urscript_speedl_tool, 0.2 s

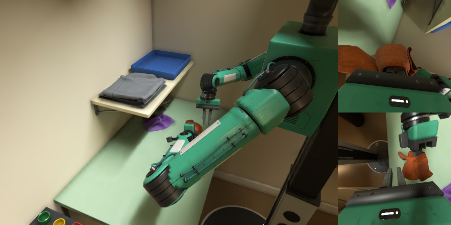R 202 667 896, -2 94 -35, -96 8 26, 14. L 136 730 918, 26 35 90, -4 -93 37, 4. Base. Camera 953, 1 56 83, 100 -2 0

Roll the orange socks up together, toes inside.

speedl(in_tool([0.000, 0.000, 0.000, 0.00, 0.00, 0.00]), a=5) # right
rq_move(223) # right
speedl(in_tool([0.000, 0.000, 0.000, 0.00, 0.00, 0.00]), a=5) # left
rq_move(246) # left
set_base([0.000, 0.000, 0.00])
